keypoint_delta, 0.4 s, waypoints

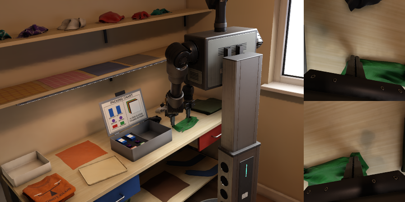R 216 935 2030, -2 100 1, 73 1 69, 2. L 89 935 1911, -1 100 1, 73 0 68, 2. Base. Camera 1746, -3 36 93, 100 7 0

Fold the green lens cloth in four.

R492514509500500495506500501 L491514509507500499500500493 B500500500
